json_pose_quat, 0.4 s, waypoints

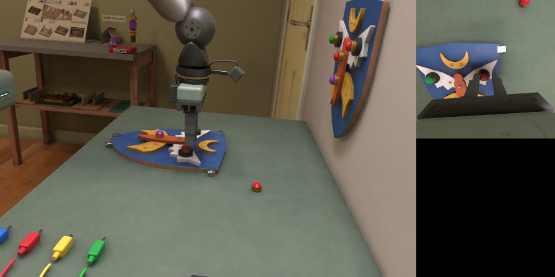R 634 1 61, 0 0 -100, 2 -100 0, 27. Camera 727 -701 332, -7 93 -36, 99 10 6
{"arm": {"position": [0.634, 0.001, 0.061], "rotation": [0.001, -1.000, -0.010, -0.002], "gripper": 0.027}}

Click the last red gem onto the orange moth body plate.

{"arm": {"position": [0.773, -0.084, 0.053], "rotation": [-0.001, -0.996, 0.083, -0.014], "gripper": 0.030}}
